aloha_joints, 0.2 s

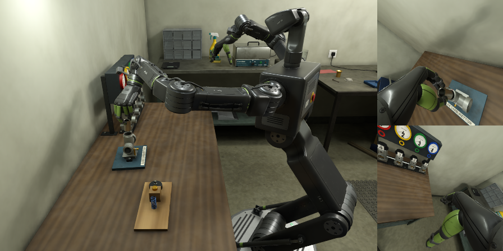R joints 116 49 -78 115 -94 97 -115, 437 -174 301, 0 0 -100, 100 0 0, 96, tips 15 -12 123, 21 106 124, 4 106 125, -13 107 122, -28 104 102. L joints 105 55 -95 80 62 -115 110, 509 469 184, -1 1 -100, 10 -100 -1, 21, tips 15 -26 124, 23 -61 125, 6 -63 126, -10 -43 56, -22 -42 51. Torso joints 386. Base. Camera -254 1115 631, 52 -73 -44, -82 -57 -1
[1.833, 0.958, -1.662, 1.400, 1.080, -2.013, 1.923, 0.22, 0.015, -0.026, 0.124, 0.023, -0.061, 0.125, 0.006, -0.063, 0.126, -0.010, -0.043, 0.056, -0.022, -0.042, 0.051, 2.033, 0.857, -1.361, 2.011, -1.649, 1.685, -2.003, 1.00, 0.015, -0.012, 0.123, 0.021, 0.106, 0.124, 0.004, 0.106, 0.125, -0.013, 0.107, 0.122, -0.028, 0.104, 0.102, 0.386, 0.000, 0.000, 0.000]

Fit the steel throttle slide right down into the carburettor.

[1.832, 0.961, -1.662, 1.406, 1.081, -2.015, 1.925, 0.06, 0.015, -0.037, 0.121, 0.023, -0.056, 0.124, 0.006, -0.056, 0.123, -0.010, -0.043, 0.056, -0.022, -0.042, 0.051, 2.033, 0.856, -1.361, 2.011, -1.649, 1.685, -2.003, 1.00, 0.015, -0.012, 0.123, 0.021, 0.106, 0.124, 0.004, 0.106, 0.125, -0.013, 0.107, 0.122, -0.028, 0.104, 0.102, 0.386, 0.000, 0.000, 0.000]
